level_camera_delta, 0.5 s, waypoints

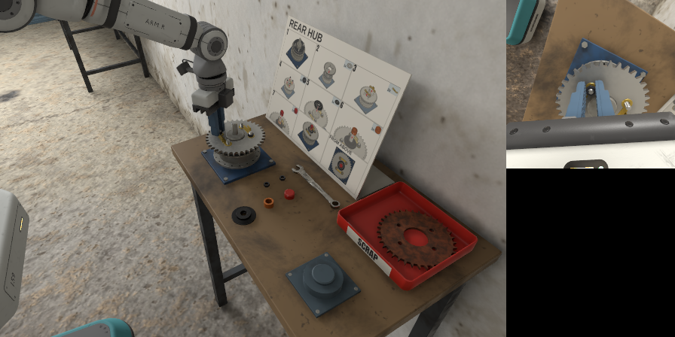R -112 509 758, 0 100 -1, 49 1 87, 13. Base. Camera 605, -3 65 76, 100 4 0

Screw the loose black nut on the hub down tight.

R504499502500626500496 B500500500
